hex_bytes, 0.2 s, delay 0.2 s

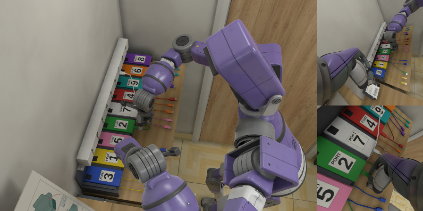R -75 1169 694, -14 86 -50, 21 51 83, 0, tips 17 37 107, 20 52 109, 6 45 64, -10 43 57. L -72 825 381, 0 100 0, 57 0 -82, 4, tips 18 -33 107, 18 -61 108, 6 -43 74, -10 -40 66. Base. Camera 2078, 0 82 58, 100 0 0

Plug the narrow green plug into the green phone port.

7EC7F177E7EB7D17DAF077FF7F37F87FF8107FE8007F78158007EC81E845797A017EC813908F3F800800800800800800800800800800800800800800800
